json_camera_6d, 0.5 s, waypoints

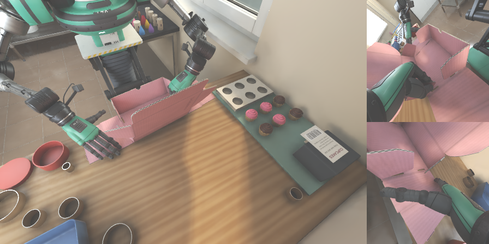R -326 76 634, -4 57 82, 90 38 -22, 96, tips 114 8 68, 27 144 97, 5 155 100, -17 145 97, -38 123 85. L -17 -89 684, 6 65 75, 87 -41 28, 0, tips 16 -40 124, 21 -52 126, 4 -50 123, -12 -48 120, -27 -48 109. Base. Camera 1397, 0 -59 -81
{"right": {"position": [-0.326, 0.076, 0.634], "rotation": [0.441, -0.726, 0.528, 0.897, 0.383, -0.221], "gripper": 0.096, "thumb": [0.114, 0.008, 0.068], "index": [0.027, 0.144, 0.097], "middle": [0.005, 0.155, 0.100], "ring": [-0.017, 0.145, 0.097], "little": [-0.038, 0.123, 0.085]}, "left": {"position": [-0.017, -0.089, 0.684], "rotation": [-0.489, -0.640, 0.593, 0.870, -0.405, 0.280], "gripper": 0.000, "thumb": [0.016, -0.040, 0.124], "index": [0.021, -0.052, 0.126], "middle": [0.004, -0.050, 0.123], "ring": [-0.012, -0.048, 0.120], "little": [-0.027, -0.048, 0.109]}, "base": [0.000, 0.000, 0.000]}

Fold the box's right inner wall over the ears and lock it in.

{"right": {"position": [-0.326, 0.074, 0.632], "rotation": [0.441, -0.727, 0.527, 0.896, 0.389, -0.214], "gripper": 0.096, "thumb": [0.114, 0.008, 0.068], "index": [0.027, 0.143, 0.097], "middle": [0.004, 0.151, 0.104], "ring": [-0.017, 0.145, 0.097], "little": [-0.038, 0.122, 0.086]}, "left": {"position": [-0.017, -0.088, 0.684], "rotation": [-0.489, -0.640, 0.593, 0.870, -0.405, 0.280], "gripper": 0.000, "thumb": [0.020, -0.076, 0.105], "index": [0.018, -0.026, 0.113], "middle": [0.004, -0.044, 0.120], "ring": [-0.011, -0.044, 0.119], "little": [-0.027, -0.048, 0.109]}, "base": [0.000, 0.000, 0.000]}
